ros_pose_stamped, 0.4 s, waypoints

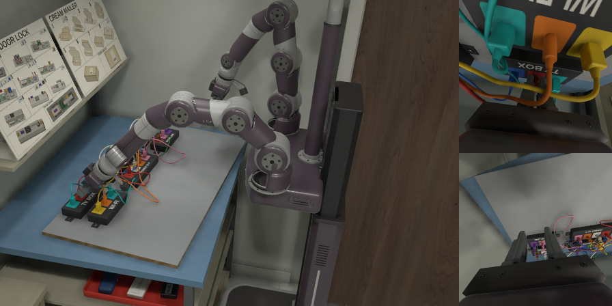R 334 -260 207, 25 -3 -97, 9 100 0, 36. L 678 217 70, 63 -6 -77, 9 100 0, 11. Base. Camera -16 1504 1074, 13 -85 -51, -98 -19 6
right_pose: {position: {x: 0.3338, y: -0.2596, z: 0.2066}, orientation: {x: 0.043, y: 0.991, z: -0.008, w: 0.128}}
right_gripper: {position: 0.0365}
left_pose: {position: {x: 0.6783, y: 0.2168, z: 0.0702}, orientation: {x: 0.041, y: 0.941, z: -0.015, w: 0.336}}
left_gripper: {position: 0.0114}
base: {forward: 0.0000, left: 0.0000, turn_left: 0.000}

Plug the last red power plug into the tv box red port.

right_pose: {position: {x: 0.3333, y: -0.2598, z: 0.2068}, orientation: {x: 0.043, y: 0.991, z: -0.008, w: 0.128}}
left_pose: {position: {x: 0.6707, y: 0.2158, z: 0.0466}, orientation: {x: 0.039, y: 0.947, z: -0.018, w: 0.318}}
left_gripper: {position: 0.0017}
